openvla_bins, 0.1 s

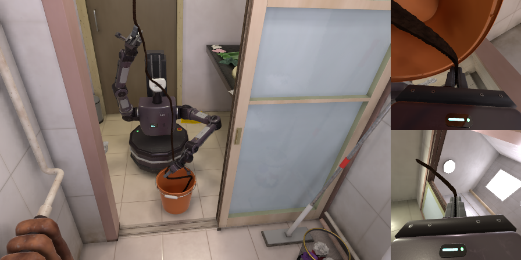R -296 -517 1256, 35 -24 -90, -40 83 -38, 4. L -206 318 1735, -72 64 26, -26 9 -96, 5. Camera 1556, 4 -83 -56

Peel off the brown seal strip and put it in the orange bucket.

128 128 128 128 128 128 1 128 128 128 128 128 128 44
